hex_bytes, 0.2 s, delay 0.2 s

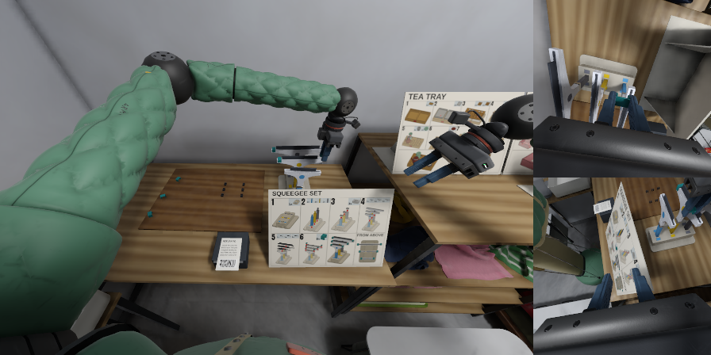R 391 321 347, -62 79 1, 2 0 100, 36. L 224 418 577, -7 100 0, -2 0 -100, 22. Base. Camera 697, 0 68 73, 100 1 0

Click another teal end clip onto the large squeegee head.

7FE80A804800800800ACE81A71590F7FC838802FF5800800800
